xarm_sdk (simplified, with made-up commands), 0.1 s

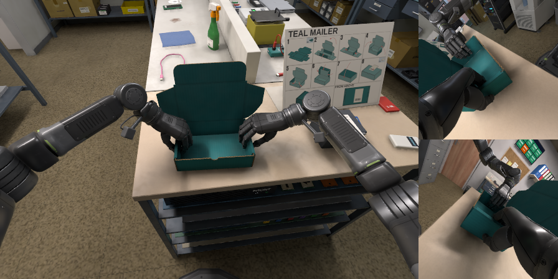R 495 -129 35, -3 40 -92, -6 92 40, 8, tips 16 38 122, 21 61 125, 4 62 124, -12 64 120, -27 66 109. L 483 99 24, 0 0 -100, 5 100 0, 4, tips 15 -39 123, 19 -57 125, 4 -57 125, -12 -57 120, -27 -57 109. Base. Head 0 48. Camera 79 -1 542, 66 0 -76, 0 -100 0
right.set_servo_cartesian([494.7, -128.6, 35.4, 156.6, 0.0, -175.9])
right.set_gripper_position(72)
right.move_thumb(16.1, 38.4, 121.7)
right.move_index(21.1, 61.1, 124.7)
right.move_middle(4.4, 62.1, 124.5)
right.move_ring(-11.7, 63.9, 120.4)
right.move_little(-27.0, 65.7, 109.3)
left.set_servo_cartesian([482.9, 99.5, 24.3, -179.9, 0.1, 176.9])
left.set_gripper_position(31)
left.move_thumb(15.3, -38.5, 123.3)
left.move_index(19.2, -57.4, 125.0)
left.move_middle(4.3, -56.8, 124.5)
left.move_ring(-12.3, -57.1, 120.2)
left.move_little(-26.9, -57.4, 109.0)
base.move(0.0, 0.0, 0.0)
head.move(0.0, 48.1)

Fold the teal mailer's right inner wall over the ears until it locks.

right.set_servo_cartesian([494.1, -127.4, 34.8, 156.1, 0.0, -172.7])
right.set_gripper_position(4)
right.move_thumb(17.7, 57.1, 113.9)
right.move_index(20.2, 49.8, 120.4)
right.move_middle(4.4, 59.6, 123.3)
right.move_ring(-11.7, 63.7, 120.3)
right.move_little(-26.6, 60.7, 108.7)
left.set_servo_cartesian([482.0, 99.2, 20.7, -180.1, 0.0, 176.8])
left.set_gripper_position(0)
left.move_thumb(17.8, -62.1, 112.3)
left.move_index(19.6, -40.0, 117.9)
left.move_middle(4.6, -50.7, 121.9)
left.move_ring(-12.3, -56.8, 120.0)
left.move_little(-27.0, -57.8, 109.0)
base.move(0.0, -0.1, 0.0)
